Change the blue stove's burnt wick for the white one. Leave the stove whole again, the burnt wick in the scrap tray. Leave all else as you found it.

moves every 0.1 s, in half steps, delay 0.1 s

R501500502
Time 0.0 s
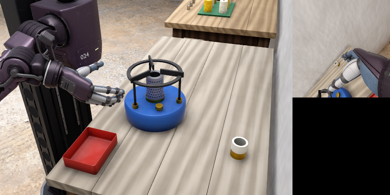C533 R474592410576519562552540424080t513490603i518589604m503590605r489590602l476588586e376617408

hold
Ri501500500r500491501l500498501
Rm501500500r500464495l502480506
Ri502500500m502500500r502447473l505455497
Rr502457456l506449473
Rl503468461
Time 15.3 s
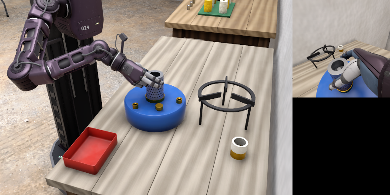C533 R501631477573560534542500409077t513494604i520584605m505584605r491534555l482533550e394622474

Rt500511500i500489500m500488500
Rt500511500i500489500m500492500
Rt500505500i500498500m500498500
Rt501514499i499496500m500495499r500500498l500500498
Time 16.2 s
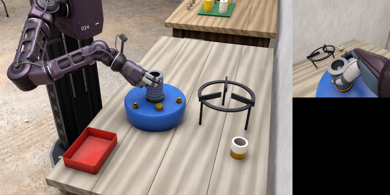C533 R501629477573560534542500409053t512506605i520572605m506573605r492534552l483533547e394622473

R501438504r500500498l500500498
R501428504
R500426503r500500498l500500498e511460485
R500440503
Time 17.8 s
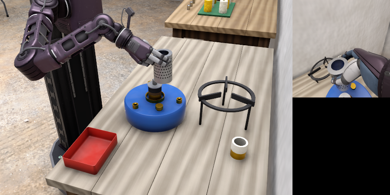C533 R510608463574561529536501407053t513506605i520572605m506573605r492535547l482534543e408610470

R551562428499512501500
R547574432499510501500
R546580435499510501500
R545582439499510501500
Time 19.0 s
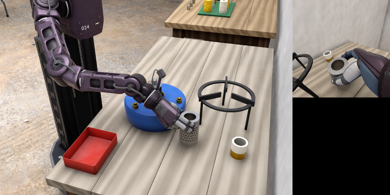C533 R527649439575563520525501403053t513506605i520572605m506573605r492535547l482534543e425622479

hold
R500498503
hold
Rt500512499i499494500m500494499
R500496503t500501500i500499500m500499500
R500484503t500498500i500502500m500502500
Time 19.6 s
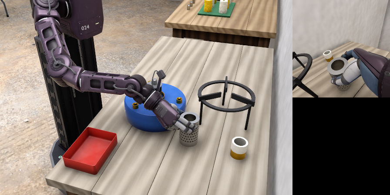C533 R527649439575563520525500403055t513505604i520572605m506573605r492535547l482534543e425622479

R500468503t501496500i500504500m500504500
R497446505t501491500i500511500m500511500r500500501l500500501
R492426509t500490500m500509500l500500503
R481422527500496503500t500494500i500505500r500499505l500499502
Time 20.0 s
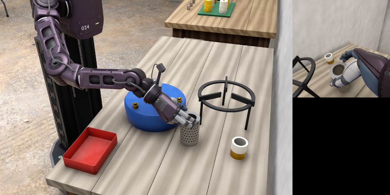C533 R526637440575563520525500403076t513495605i520583605m506583605r492535549l482534545e424619477

R463430552498492504500t500499500m500501500r500499504l501499504e452480476
R448446571497490505500e436486476
R440456580497488505500r500500502l500500503
R437466586498488507500
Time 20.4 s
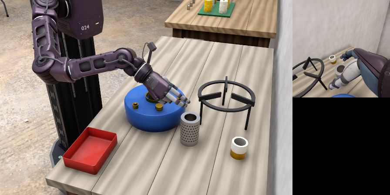C533 R516626454572566523532499405075t513495605i520583606m506583605r492534553l482533549e413616473

R435474590498486507500r500500502
R437486588498486507500l500500501
R440500583499486508500r500500502
R450510571498488507500e456496496
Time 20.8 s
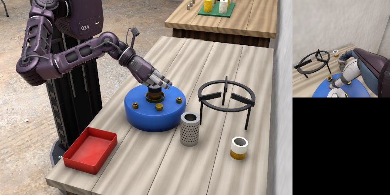C533 R504624469567569528539499408075t513495605i520583606m506583605r492534555l482533550e402616471

R463514552500492506500
R478512533
hold
R498502507500498500500
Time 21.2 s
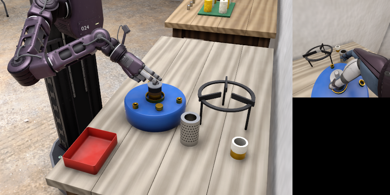C533 R499626476565570529541500409075t513495605i520583606m506583605r492534555l482533550e397616471

hold
hold
R504510504t500505500i500495500m500494500
R508522506t500511500i500489500m500488500
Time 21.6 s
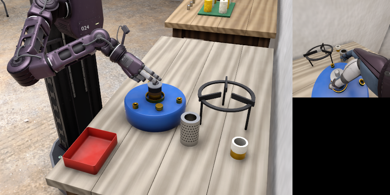C533 R499627476564570530542500409073t513496605i520581606m506582605r492534555l482533550e397616471

R509528508t499511500i500489500m500488500
R508524506t499510500i500490500m500488500
R505516506t500510500i500489500m500488500
R504512504t500510500i500489500m500488500
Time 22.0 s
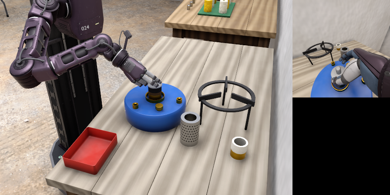C533 R501632477564570530542500409040t513511605i520565606m506564605r492534555l482533550e398619472

Rt500510500i500487500m500488500
Rt500510500i500486500m500487500
Rt500511500i500492500m500494500
Rt500512499i500493499m500494499
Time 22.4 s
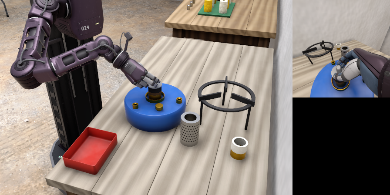C533 R501633477564570530542500409017t513522605i520552606m506552606r492534555l482533550e398620473

Rt500504499i499496499l501500500
Rt501506497i499493498m499494498r500500498l501500499
Rt501510496i498492497m499493497l501500498
R501496501i499494498r500500497
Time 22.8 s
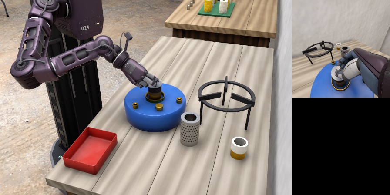C533 R501633477564570530542500409010t512526604i520548605m505549605r492534554l483533548e398620473

R500484503t502511497m500494498l500500498
R500470503r500500498l500500498
R500462503m500495498r500500498
R500462503r500500498l500500498
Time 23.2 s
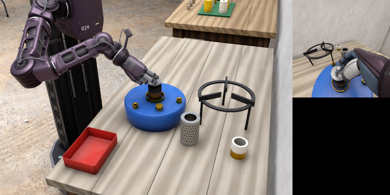C533 R501628477564570530542500409010t513526604i520548605m505549605r492534551l482533546e399618472

R500474503
R500488503t501511497r500500498l500501498
hold
hold
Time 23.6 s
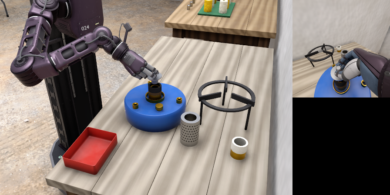C533 R501625477564570530542500409010t513526604i520549605m505549605r492534549l482534544e400616471

Rr500501498l500501499
R501496492
R497490473499504501500
R492490443498508504500
R488498417498512504500t500511497r499501499l500500499
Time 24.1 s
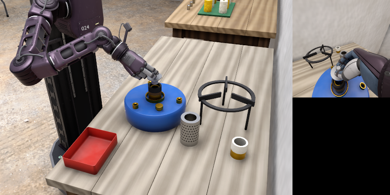C533 R500624471564571528540500408010t513526604i520549605m505549605r492535548l482535543e399615471

R486516400498514504500e483484496
R488538399497516503500
R489556400497516503500
R489570406497514505500
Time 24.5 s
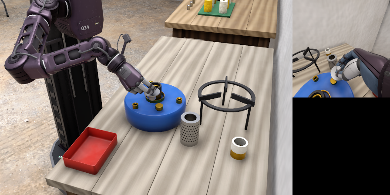C533 R498630450565573521531500405010t512526604i520549605m505549605r491535547l482535542e396614471

R488574411497512505500
R489578416497512503500
R493580434499512501500
R495580461499508501500
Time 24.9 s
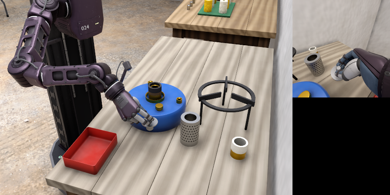C533 R495648432565575515522500403010t512526604i520549605m505549605r491535547l482535542e398618472

R499570487
R500550500
R500528503
hold
